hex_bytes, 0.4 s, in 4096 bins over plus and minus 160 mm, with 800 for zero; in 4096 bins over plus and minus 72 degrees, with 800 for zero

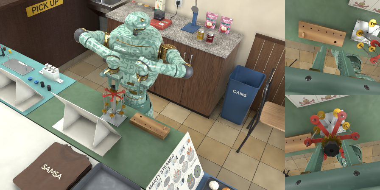R -118 1085 1392, -1 100 2, -86 -2 52, 42. L 56 1062 1303, 1 100 -1, -84 2 54, 28. Base. Camera 1356, 4 63 77, 100 -6 0

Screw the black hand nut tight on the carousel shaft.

8048027FB8007FA3009F2800800800800800800BEC800800800
